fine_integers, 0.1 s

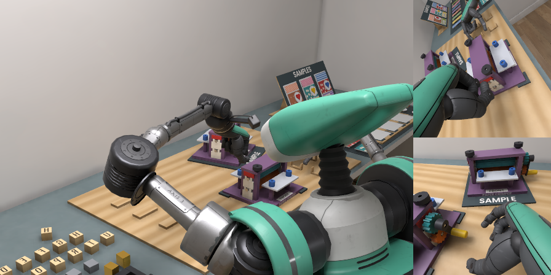R 617 -410 884, -17 63 -75, 96 27 1, 39, tips 15 10 124, 15 84 125, 7 44 74, -10 40 66, -21 39 59. L 508 -74 981, 1 -1 -100, -39 92 -1, 0, tips 35 -65 102, 20 -42 64, 6 -40 64, -10 -37 58, -22 -37 54. Base. Camera -492 747 1566, 76 -54 -37, -58 -82 2
61715,-41042,88361,-15146,-20085,-5799,3904,1460,969,12408,1498,8382,12537,652,4364,7372,-996,4043,6619,-2145,3870,5944,50826,-7448,98067,-6313,30744,-211,0,3479,-6488,10250,2017,-4194,6388,550,-4044,6375,-987,-3746,5838,-2190,-3743,5399,0,0,0

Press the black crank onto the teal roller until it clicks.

60991,-38212,86798,-15280,-20066,-5612,3924,1473,943,12407,1500,8401,12538,652,4342,7305,-1005,4054,6547,-2131,3933,5918,50815,-7465,98093,-6314,30739,-212,0,3460,-6505,10224,2011,-4175,6358,550,-4045,6361,-991,-3753,5819,-2167,-3746,5398,-3,8,3
